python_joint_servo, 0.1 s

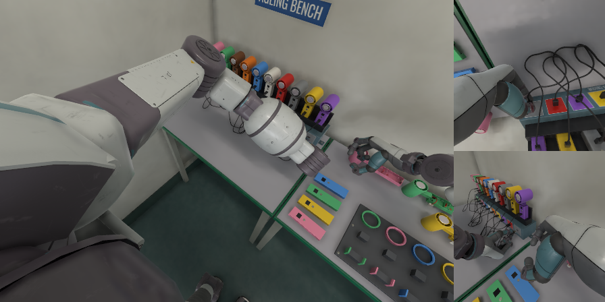R joints 52 50 -58 99 75 -43 24, 666 -131 135, -18 47 -87, 93 36 0, 20, tips 24 30 133, 26 86 135, 9 54 93. L joints 85 21 -118 94 20 -65 -57, 730 31 52, 97 18 -17, 14 18 97, 0, tips 21 -46 153, 25 -68 155, 9 -55 79. Torso joints 554. Base. Camera 108 39 743, 47 31 -82, 54 -84 0
right.servo_j([0.914, 0.874, -1.008, 1.731, 1.308, -0.748, 0.414])
right.gripper.move(0.020)
right.move_thumb(0.024, 0.030, 0.133)
right.move_index(0.026, 0.086, 0.135)
right.move_middle(0.009, 0.054, 0.093)
left.servo_j([1.479, 0.367, -2.068, 1.643, 0.356, -1.132, -1.002])
left.gripper.move(0.000)
left.move_thumb(0.021, -0.046, 0.153)
left.move_index(0.025, -0.068, 0.155)
left.move_middle(0.009, -0.055, 0.079)
torso.move(0.554)
base.move(0.000, 0.000, 0.000)

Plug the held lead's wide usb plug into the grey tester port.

right.servo_j([0.913, 0.874, -1.008, 1.730, 1.309, -0.747, 0.413])
right.move_index(0.025, 0.086, 0.135)
left.servo_j([1.477, 0.366, -2.067, 1.633, 0.363, -1.119, -1.007])
left.move_thumb(0.023, -0.062, 0.147)
left.move_index(0.027, -0.053, 0.149)
